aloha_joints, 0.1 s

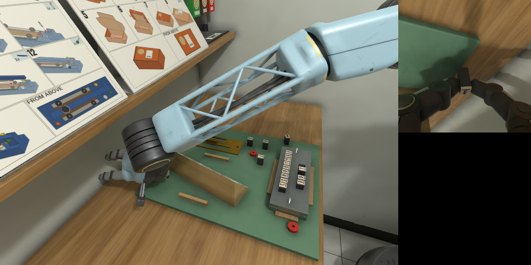R joints -17 81 15 36 -61 54 30, 1066 241 59, 50 -37 -78, 84 42 34, 10, tips 0 -18 176, 30 114 166, 0 15 177, -30 113 167. Torso joints 625. Camera 696 590 511, 37 -74 -56, -91 -40 -8
[-0.300, 1.419, 0.262, 0.625, -1.058, 0.936, 0.528, 0.06, 0.000, -0.018, 0.176, 0.030, 0.114, 0.166, 0.000, 0.015, 0.177, -0.030, 0.113, 0.167, 0.625]

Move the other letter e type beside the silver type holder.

[-0.273, 1.305, 0.296, 0.797, -1.109, 0.928, 0.586, 0.00, 0.000, -0.010, 0.173, 0.030, 0.106, 0.171, 0.000, 0.006, 0.173, -0.030, 0.105, 0.172, 0.626]
